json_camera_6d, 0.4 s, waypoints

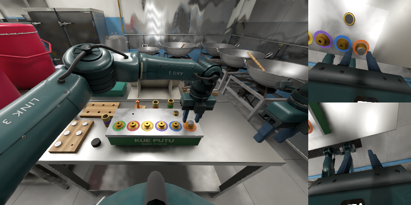R 344 106 307, 0 79 61, 100 1 -1, 50. L 156 72 438, -1 78 63, 100 1 -1, 42. Base. Head 1 38. Camera 467, 0 -79 -62
{"right": {"position": [0.344, 0.106, 0.307], "rotation": [0.012, -0.612, 0.790, 1.000, 0.008, -0.010], "gripper": 0.050}, "left": {"position": [0.156, 0.072, 0.438], "rotation": [0.013, -0.625, 0.780, 1.000, 0.013, -0.006], "gripper": 0.042}, "base": [0.000, 0.000, 0.000], "head": [0.013, 0.665]}

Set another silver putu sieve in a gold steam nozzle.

{"right": {"position": [0.344, 0.106, 0.307], "rotation": [0.012, -0.612, 0.790, 1.000, 0.008, -0.010], "gripper": 0.050}, "left": {"position": [0.001, 0.057, 0.432], "rotation": [0.012, -0.625, 0.781, 1.000, 0.014, -0.005], "gripper": 0.044}, "base": [0.000, 0.000, 0.000], "head": [0.013, 0.665]}
